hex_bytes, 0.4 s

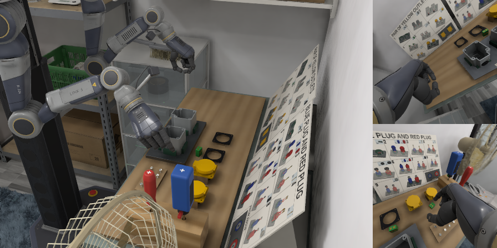R -58 601 806, 49 87 9, 30 -7 -95, 25, tips 15 19 124, 15 75 125, 6 44 74, -10 40 66, -21 39 60. L -19 580 1222, 0 100 0, -94 0 33, 0, tips 17 -37 106, 19 -56 108, 7 -43 74, -10 -41 66, -22 -39 59. Base. Camera 743, -1 55 83, 100 1 0

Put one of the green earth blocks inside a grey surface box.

63498B9E46BD9A3B0CBD1800800800800800800800800800800800800800800800800800800800800800FF6800800800800800800800800800800800800800800800800800800
